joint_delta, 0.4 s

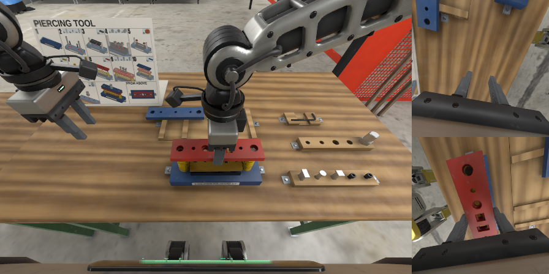R joints 118 17 -113 119 -72 66 2, 317 -27 983, 0 0 -100, 100 1 0, 56. L joints 116 71 -109 122 -80 90 -40, 359 291 1012, 0 0 -100, -100 -1 0, 38. Torso joints 419. Base. Head 0 52. Camera 116 0 1285, 62 0 -79, 0 -100 0

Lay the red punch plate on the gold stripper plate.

R479490480503467480516490 L500501500502499500501500
